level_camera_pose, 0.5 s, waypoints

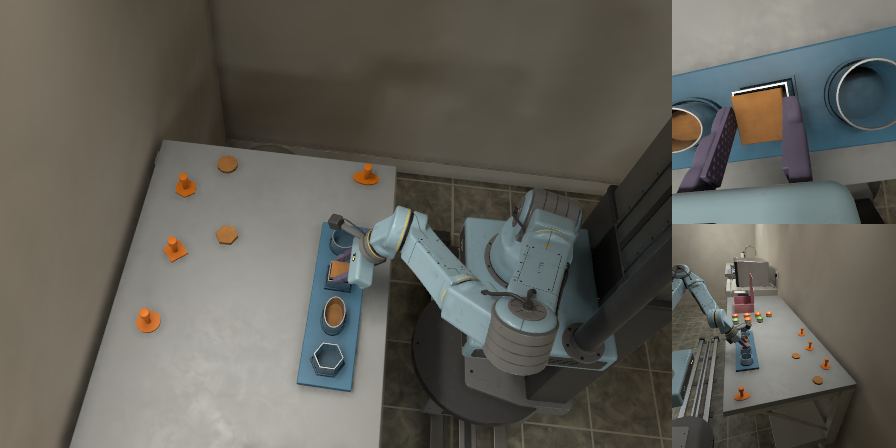R 87 1208 648, -57 82 9, 13 -2 99, 39. Base. Camera 1276, 5 85 52, 100 -6 0
R522802412443582509513498599039 B500500500

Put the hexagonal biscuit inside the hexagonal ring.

R522801413443582509513498599054
